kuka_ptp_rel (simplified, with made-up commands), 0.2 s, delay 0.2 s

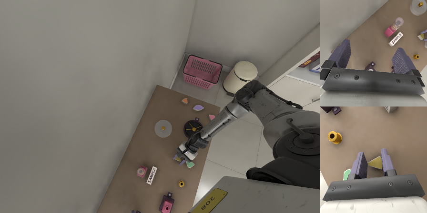R joints 28 43 -110 91 -24 5 -140, 166 -137 33, -6 73 -68, 100 9 0, 33. L joints -60 -6 9 133 47 -39 120, 147 207 217, 68 -30 -67, -40 -91 0, 94. Torso joints 661. Base. Head -39 69. Camera 203 -35 934, 28 -23 -93, -63 -78 0

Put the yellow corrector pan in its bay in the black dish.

R: PTP_REL {A1 -2.27, A2 2.01, A3 3.04, A4 2.83, A5 0.26, A6 -2.57, A7 0.39}
R: GRIP(28.5)
L: PTP_REL {A1 -0.08, A2 0.01, A3 -0.02, A4 0.00, A5 0.04, A6 0.05, A7 -0.04}
